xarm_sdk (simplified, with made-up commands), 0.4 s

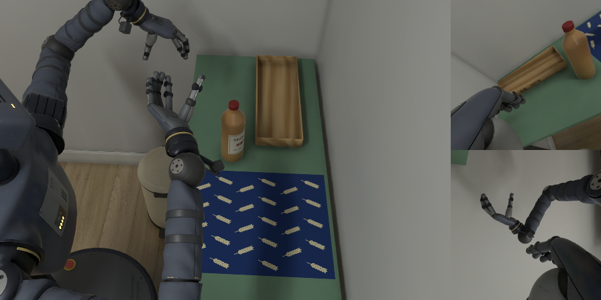R 429 171 438, 31 80 52, -68 56 -47, 96, tips 15 -12 123, 21 106 124, 4 106 125, -13 107 122, -28 104 102. L 375 482 247, 0 0 -100, -100 0 0, 96, tips 15 12 123, 21 -106 124, 4 -106 125, -13 -107 122, -28 -104 102. Base. Camera 454 -542 1107, 6 61 -79, 100 -9 1
right.set_servo_cartesian([428.5, 170.6, 438.4, -42.5, 45.6, 16.9])
right.set_gripper_position(850)
right.move_thumb(15.0, -12.1, 123.1)
right.move_index(21.1, 105.7, 124.2)
right.move_middle(3.9, 106.4, 125.3)
right.move_ring(-12.6, 106.7, 121.6)
right.move_little(-28.2, 104.4, 102.2)
left.set_servo_cartesian([374.6, 481.9, 246.6, -180.0, 0.0, -90.1])
left.set_gripper_position(850)
left.move_thumb(15.0, 12.0, 123.1)
left.move_index(21.1, -105.6, 124.2)
left.move_middle(4.0, -106.2, 125.3)
left.move_ring(-12.6, -106.9, 121.5)
left.move_little(-28.1, -104.4, 102.2)
base.move(0.0, 0.0, 0.0)

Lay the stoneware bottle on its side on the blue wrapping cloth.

right.set_servo_cartesian([538.1, 146.9, 404.4, 78.0, 68.5, 113.4])
right.move_thumb(14.9, -12.0, 123.1)
right.move_index(21.1, 105.6, 124.3)
left.set_servo_cartesian([374.7, 482.1, 246.8, -180.0, 0.0, -90.1])
base.move(0.1, 0.0, 0.0)
